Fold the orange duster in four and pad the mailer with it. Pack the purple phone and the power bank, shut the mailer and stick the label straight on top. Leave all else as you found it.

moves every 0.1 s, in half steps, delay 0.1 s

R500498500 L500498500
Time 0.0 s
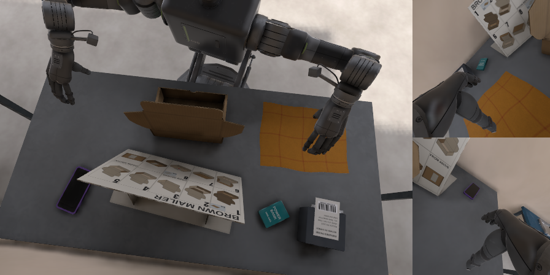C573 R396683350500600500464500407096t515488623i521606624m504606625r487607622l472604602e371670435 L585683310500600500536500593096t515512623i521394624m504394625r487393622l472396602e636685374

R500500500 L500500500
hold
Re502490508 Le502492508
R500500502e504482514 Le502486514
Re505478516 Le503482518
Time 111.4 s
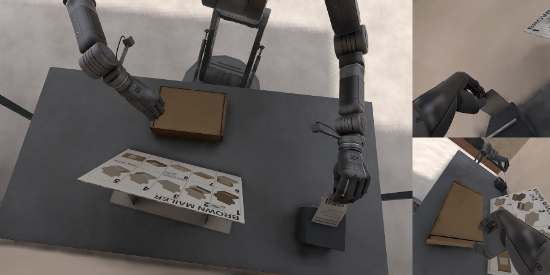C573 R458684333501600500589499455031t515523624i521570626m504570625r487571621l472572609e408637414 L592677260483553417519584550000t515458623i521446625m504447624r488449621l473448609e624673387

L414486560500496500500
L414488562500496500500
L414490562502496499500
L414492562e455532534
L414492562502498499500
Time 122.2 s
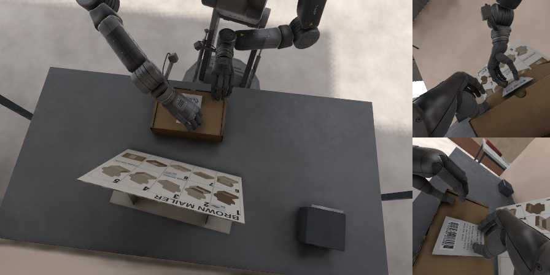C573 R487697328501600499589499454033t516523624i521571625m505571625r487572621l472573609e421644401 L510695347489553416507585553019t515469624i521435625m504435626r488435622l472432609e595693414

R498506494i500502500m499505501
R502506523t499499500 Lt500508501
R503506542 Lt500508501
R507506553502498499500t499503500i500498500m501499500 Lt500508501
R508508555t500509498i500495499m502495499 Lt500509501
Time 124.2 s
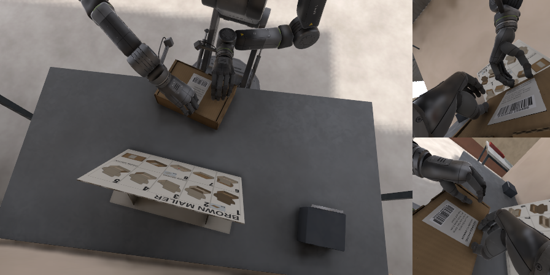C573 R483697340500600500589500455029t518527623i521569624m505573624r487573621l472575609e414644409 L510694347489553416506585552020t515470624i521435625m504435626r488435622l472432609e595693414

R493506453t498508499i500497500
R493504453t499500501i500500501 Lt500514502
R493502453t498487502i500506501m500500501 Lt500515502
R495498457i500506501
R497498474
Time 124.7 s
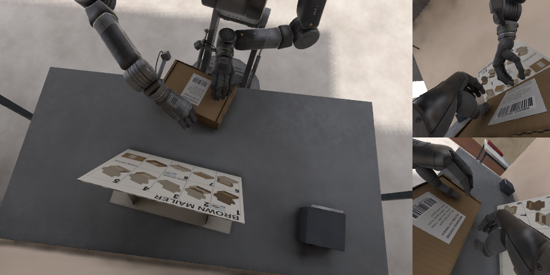C573 R481697329501600500589499455031t515525624i521571625m504573625r487573621l472575609e419644403 L510694347489553416506585552021t515471624i521435625m504435626r488435622l472432609e595693414

Lt500515502
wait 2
Lt500516502
R501500497
R500502496 L499510498
hold
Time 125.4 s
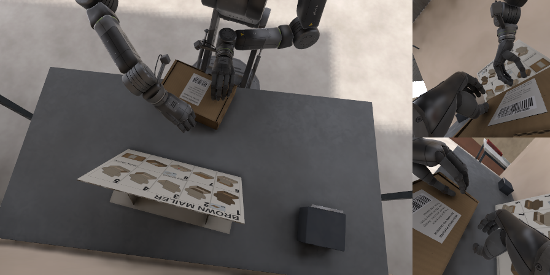C573 R481697327500600499589499455035t515522624i521572625m504573625r487573621l472575609e420644402 L510694347489553416506585552021t515471625i521435625m504435626r488435622l472432609e595693414

hold
hold
R499482498 L499496498t500517501
R499466498t500496500i500503500m500503500r500503500l500503500e492478496 L499484498
R494454500t500491500i500509500m500508500r500509500l500508500 L500474500
R486456503t500491500i500509500m500509500r500509500 L503470503t500513500i500496500m500497500r500496500l500497500
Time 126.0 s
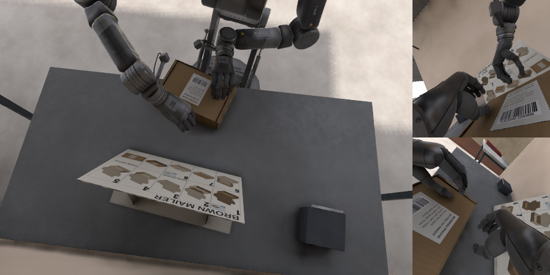C573 R481692327500600499589499455042t515518624i521576625m504576625r487576621l472578610e419641402 L510691346489553416507585553032t515482625i521435625m504435626r488435622l472432609e595693414

R462458506m500506500l500506500 L515470505t500513499i500491501m500491500r500491500l500491500
R435460509 L527470509t500504499i500486501m500486500r500486500l500486500
R421464512 L539474513t500500499i500487500m500487500r500487500l500488500
R417466512 L549476518t500496500l500493500
R419466511 L558478519t500497500
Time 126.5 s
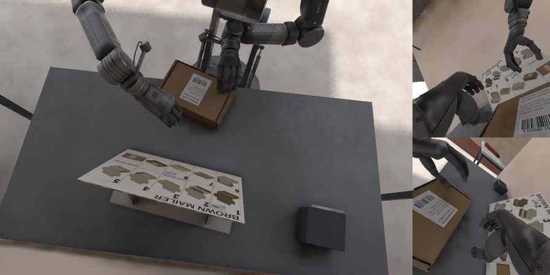C573 R467684329501600499589499455054t515512624i521582625m504582625r487582621l472584609e413638406 L515685349489553416507585553055t515491624i521420626m504420626r488420622l472417610e599692415

R419464511e472476528 L561480520
R419464511e475474524 L561480520
R422468510 L556482520
R451480506 L536488512
L517496504
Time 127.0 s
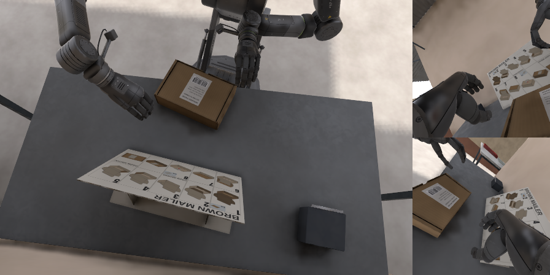C573 R446675331501600499589499455054t515512624i521582625m504582625r487582621l472584609e406632414 L530680354489553416507585553055t515488625i521418625m504418626r488418622l472416610e616685419

hold
R502500499
hold
hold
R539510524500508500500t500504500i500497500m500497500r500497500l500498500 L487508505500510500500t500497500i500503500m500503500r500503500l501501500
R577520546500514500500t500506500i500495500m500495500r500495500l500493500 L474518510500520500500t500491500i500508500m500509500r500508500l501507500
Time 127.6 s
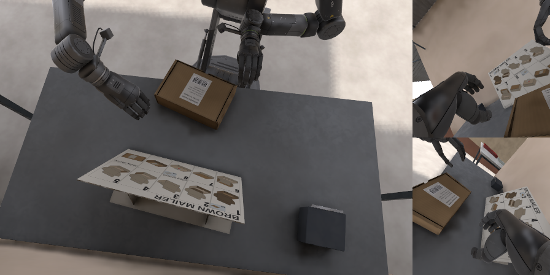C573 R447675331501600499589499454054t515512624i521582625m504582625r487582621l472584610e405632415 L530680354489553416507585553055t515488625i521418625m504418626r488418622l472416610e616685419

R598526562500518500500i500495500m500495500l500491500 L468522512500524500500t500488500i500512500m500512500r500512500l500510500
R598524562500518500500t500504500i500495500m500495500r500495500l500496500 L468520512500524500500t500489500i500512500m500513500r500512500l500510499
R600526563500518500500t500503500i500495500m500495500r500495500l500497500e494510517 L468522512500526500500t500491500i500505500m500506500r500505500l500509499e513494472
R600528561502518499500t500503500e500512506 L467522510501526502500t500497500i500505500m500504500r500505500l500504500e510494471
R597526560502518499500t501503500m500499500 L475520507501520502500i500501500l500504500e507494478
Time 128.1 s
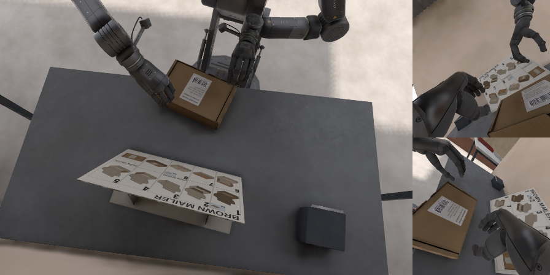C573 R470682347500600499581500441039t515519624i521574625m504574625r487574621l472576610e403636421 L522686357472553420518585550027t515474625i521432625m504433626r488431622l473430609e619684413

R597526560501518497500t501512498i500494499m500497499 L481518505500514500500t500496499i500503499m500503499l500502500
R597526560499518498500t501500500i500499500m500499500 L487516505500510500500t500498500i500501500m500501500
R592528558500518500500t500506499i500496499m500497499 L491516503500508500500t500496499i500502500m500501499
R566526539500512500500t499495501i500503500m500501500 L496516501t500493498i500504499m500502499
R538528522500508500500m500501501 L497516499t500501500i500501500m500499500
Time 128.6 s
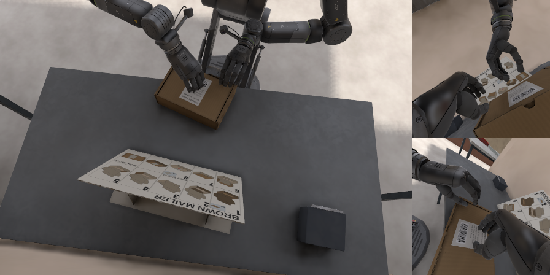C573 R494689362500600499571499430029t516526623i521569625m504571624r487573621l472575610e409645418 L517690359463553423523585547020t515470624i521435625m504435625r488434622l472432609e620683411

R515528507i500503501 L499514498i500499501
R505528502 L497512499i500498501
R500528500 L500514500
R498528501 L500514500
R500518500
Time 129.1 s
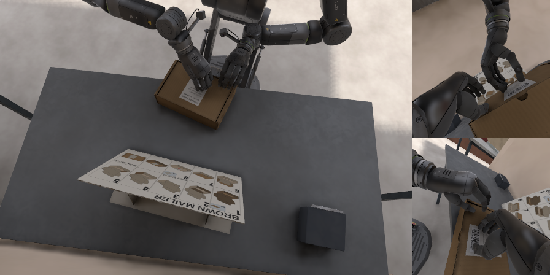C573 R497696364500600499570499428036t515522624i521572626m504572626r487573621l472575610e411650419 L517694359463552423523585547021t515471624i521435626m504434625r488434622l472432609e619683411

R499506496 L499506498t499502501
R495506493502496499500 L498504494502498499500t499504501
R493506486502494499500 L494504489502494499500t499505501
R486506475503490501500 L490504485500488500500t500506501
R481506466501486502500i500501500m500502501 L486504480500484500500t500506501
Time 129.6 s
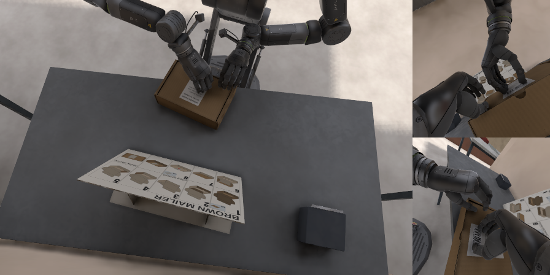C573 R497697364501600499571499430035t516521624i521572625m504571625r487573621l472575610e411649419 L517695358464553423522585548019t515469624i521435626m504434625r488434622l472432609e618684411

R478506457501480502500m500503501 L481502473500480500500t500507501
R476506453501478502500 L479502467500478500500
R475506450500478500500m500504501 L477504466499478498500t500508501
R476508451500478500500t498500501i500502500 L477504468499478498500
R476508453500480500500 L481504471500478500500t501509502
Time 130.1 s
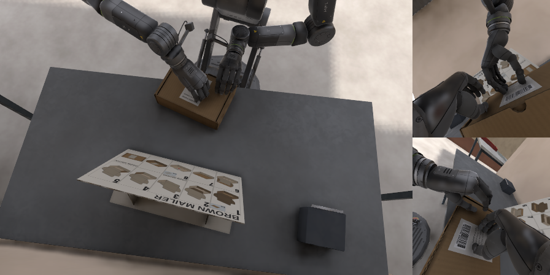C573 R493697353501600499583499444035t517521624i521572625m504572625r487573621l472575610e411644413 L513695352479553418513585551019t514469624i521435626m504434625r488434622l472432609e603690415

R479508461500482500500i500501500 L481504473500482500500t501510502
R481510466500486500500t495500500i500499500 L485504478502486499500
R486510475500490500500t494499500 L489506481502490499500t501510502
R490510485t493499500 Lt502510502
Lt502511502
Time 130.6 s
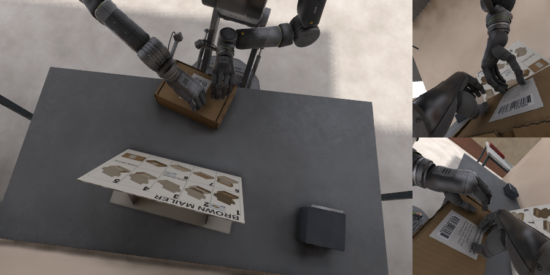C573 R489696346501600500589499454035t518523625i521572625m504574625r487573621l472575610e413642409 L510694347489553416506585552020t514470624i521435626m504434625r488434622l472432609e594693416

Rt493498499
Rm499500500
Rt494498500 Lt502512502
R497498497t495498500 L500496494
R495476498e493482498 L500474494e499500492
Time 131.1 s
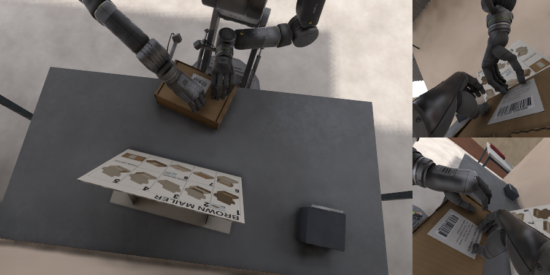C573 R489696346500600500589499455036t513522624i521572625m504574625r487573621l472575610e413642409 L510694347489553416506585553022t515472625i521435626m504434625r488434622l472432609e594693416

R499460509500496500500t497491500i500506500m500507500r500506500l500507500 L513458489t503516500i500495500m500495500r500494500l500495500
R507458530500492500500t503488500i500512500m500511500r500512500l501511500 L537454484t501515499i500489500m500489500r500489500l500489500
R515472558500484500500t505484500i500516500m501515500r500516500l501513499 L562460477t499509499i500484500m500485500r500485500l501487500
R521482584500478500500t504484500i500517500m501516500r500518500l501513497 L578464469t498503499
R524492598500474500500t502487500i500513500m500513500r500513500l500510497 L583468465t499499500l500495500
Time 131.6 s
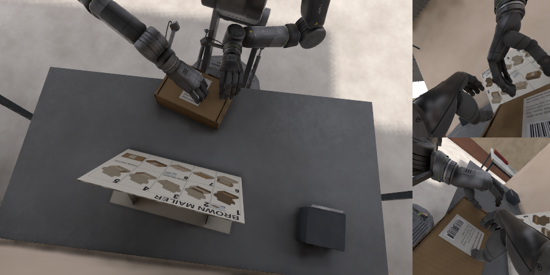C573 R490689353500600500592499462065t514507624i521586626m504587626r487587622l473588609e410639411 L518685343489553416506585553053t516490625i521422626m504422625r488422622l473420609e600691414

R523496602500474500500 L585470464t499498500l499496500e581466476
R523498602501474502500e483496528 L585470464e583460476
R523498602503474501500l500502499e486496525 L586468462r500499500l500499500e583452476
R522500594502474499500e491500521 L568474470e564458483
R519508587502476499500 L535486485
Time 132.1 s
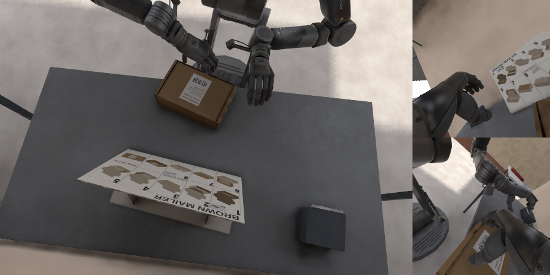C573 R496688382500600499599500486085t515496624i521596626m504597625r487597622l473597606e404638420 L541677334489553416506585553055t515488625i521418626m504418625r488418622l472416609e624680408

R513526563500482500500l500501500
R504548533
R498564507
R496572495502500499500
R496568489
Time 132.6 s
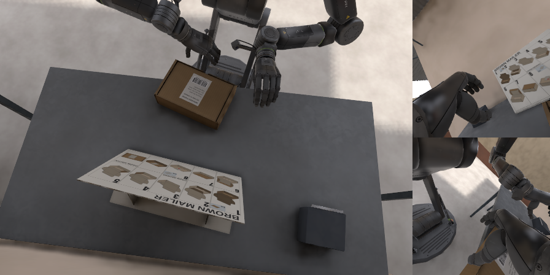C573 R498701390500600500600500494085t515496624i521596626m504597625r487597622l473598606e405644424 L542676333489553416506585553055t515488625i521418626m504418625r488418622l473416609e625679407

R493558486
R487538477500496500500
R480518469500492500500
R474504465500488500500
R471500462500486500500l499500500
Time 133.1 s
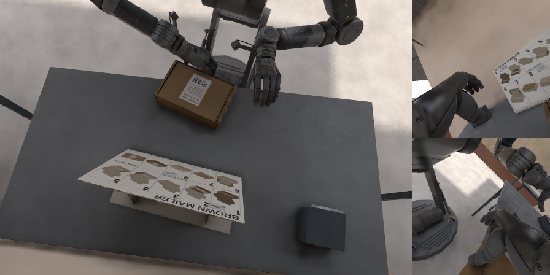C573 R494709384500600500600500499085t516497624i521596626m504597625r487597622l473598606e407647423 L542676333490553416506585553055t515488625i521418626m504418625r488418622l473416609e625679407

R469498458500484500500
R469498458500482500500
R469500458500482500500
R469500458500482500500e508488476
R470498460500484500500l498502499
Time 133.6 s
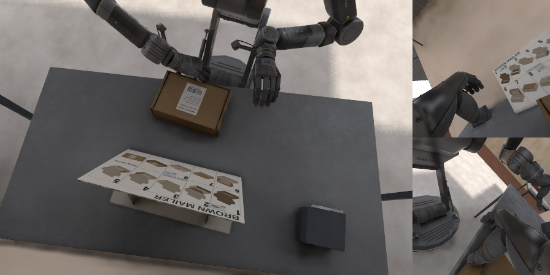C573 R487710374500600500599500514085t516497624i521596626m504597625r487597622l473596606e408645418 L542676333490553416506585553055t515488625i521418626m504418625r488418622l473416609e625679407

R472498464501484502500
R477498466501486502500t498500500
R477498468500486500500l498503499
R482500475500490500500
R490500485t498499500
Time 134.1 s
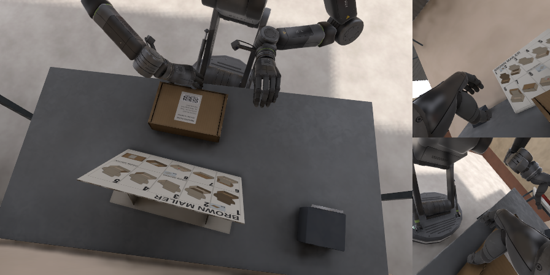C573 R481709367500600500597500526084t516498625i521596626m504597625r487597622l471598606e411644414 L542676333490553416506585553055t515488625i521418626m504418625r488418622l473416609e625679408

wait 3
Rl501500500
hold
L499500498
Rl500499501
hold
hold
R501492515
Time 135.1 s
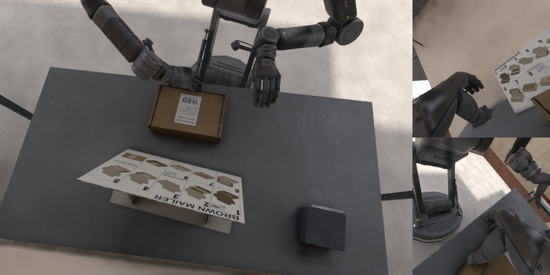C573 R481709366500600500596500526085t515497625i521596626m504597625r487597622l472598606e411644413 L542677333490553416506585553055t515488625i521418626m504418625r488418622l473416609e625679407

R502482529
R488460532t500500499
R473438525t501500500
R462426518
R458428518e470456528
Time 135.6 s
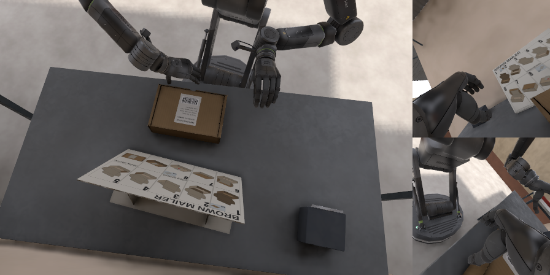C573 R478702371500600499596500526085t514497624i521596626m504597625r487597622l472598606e406640418 L542677333489553416506585553055t515488625i521418626m504418625r488418622l473416609e625679407

R443432513
R427440510
R413452507
R403462504
R397466504
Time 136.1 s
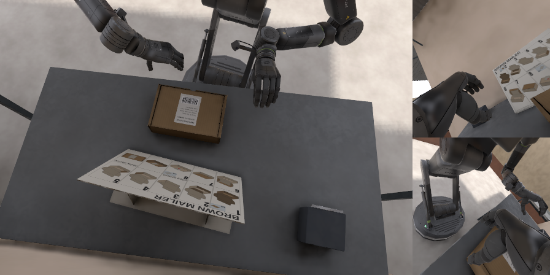C573 R460685374500600500596500526085t515497625i521596626m504597625r487597622l472598606e398630430 L542677333490553416506585553055t515488625i521418626m504418625r488418622l473416609e625679407

R396466502
R398466502e487472533
R405468503
R439478502
R477492500
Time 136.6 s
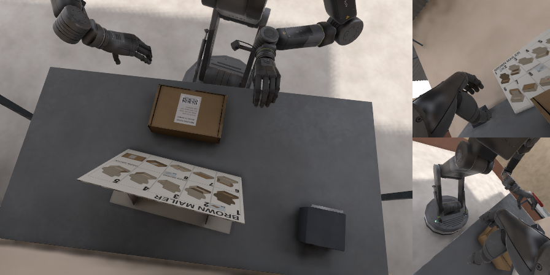C573 R435677375500600500596500526085t515497625i521596626m504597625r487597622l472598606e394624438 L542676333490553416506585553055t515488625i521418626m504418625r488418622l473416609e625679407

R497498499
hold
hold
hold
hold
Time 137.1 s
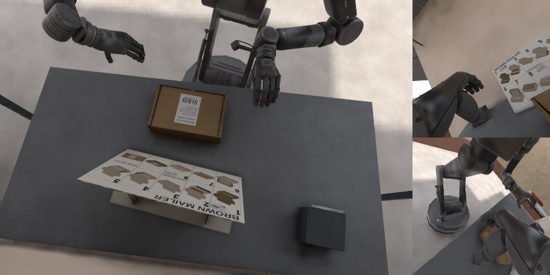C573 R434677375500600500596500526085t515497625i521596626m504597625r487597622l472598606e394624438 L542677333490553416506585553055t515488625i521418626m504418625r488418622l473416609e625679407

hold
hold
hold
hold
